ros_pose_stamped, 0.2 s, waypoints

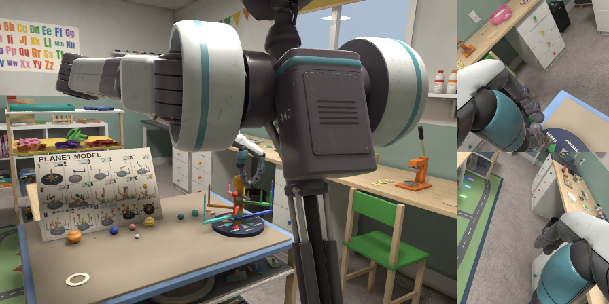R 884 -411 352, 1 0 -100, 100 0 1, 119, tips 21 -14 152, 30 130 154, 6 130 155. L 502 -96 212, 0 1 -100, 10 99 1, 7, tips 21 -41 154, 34 -69 155, 9 -68 154. Camera -546 316 536, 94 -29 -20, -29 -96 3
right_pose: {position: {x: 0.8843, y: -0.4106, z: 0.3517}, orientation: {x: 0.706, y: 0.708, z: 0.003, w: 0.002}}
right_gripper: {position: 0.1190}
right_thumb: {thumb_x: 0.0213, thumb_y: -0.0136, thumb_z: 0.1519}
right_index: {index_x: 0.0299, index_y: 0.1296, index_z: 0.1536}
right_middle: {middle_x: 0.0058, middle_y: 0.1303, middle_z: 0.1545}
left_pose: {position: {x: 0.5025, y: -0.0959, z: 0.2123}, orientation: {x: -0.050, y: -0.999, z: -0.003, w: 0.003}}
left_gripper: {position: 0.0068}
left_thumb: {thumb_x: 0.0207, thumb_y: -0.0411, thumb_z: 0.1538}
left_index: {index_x: 0.0339, index_y: -0.0690, index_z: 0.1551}
left_middle: {middle_x: 0.0092, middle_y: -0.0676, middle_z: 0.1544}

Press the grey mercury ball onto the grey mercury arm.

right_pose: {position: {x: 0.8841, y: -0.4099, z: 0.3515}, orientation: {x: 0.706, y: 0.708, z: 0.002, w: 0.002}}
right_thumb: {thumb_x: 0.0212, thumb_y: -0.0135, thumb_z: 0.1519}
right_index: {index_x: 0.0300, index_y: 0.1295, index_z: 0.1536}
right_middle: {middle_x: 0.0057, middle_y: 0.1302, middle_z: 0.1545}
left_pose: {position: {x: 0.5141, y: -0.0968, z: 0.2013}, orientation: {x: -0.087, y: -0.996, z: -0.002, w: 0.005}}
left_gripper: {position: 0.0000}
left_thumb: {thumb_x: 0.0215, thumb_y: -0.0501, thumb_z: 0.1515}
left_index: {index_x: 0.0326, index_y: -0.0639, index_z: 0.1532}
left_middle: {middle_x: 0.0089, middle_y: -0.0653, middle_z: 0.1532}
